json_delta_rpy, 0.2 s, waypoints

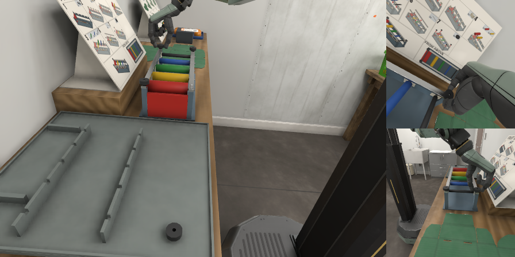R 606 -536 992, 0 0 -100, 99 -11 0, 14, tips 19 32 149, 21 77 150, 8 54 83, -13 49 75. Base. Camera 485 516 1268, -4 -83 -55, -100 0 8

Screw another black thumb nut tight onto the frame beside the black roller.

{"arm": {"position": {"x": -0.3, "y": 0.6, "z": 0.6}, "rotation": {"roll": 0.0, "pitch": 0.1, "yaw": 0.0}, "grip": 0.16, "thumb": {"thumb_x": -4.0, "thumb_y": -2.0, "thumb_z": 0.0}, "index": {"index_x": 5.0, "index_y": 3.0, "index_z": 0.0}, "middle": {"middle_x": 0.0, "middle_y": -0.1, "middle_z": -0.8}, "ring": {"ring_x": 0.0, "ring_y": 0.0, "ring_z": -0.8}}}
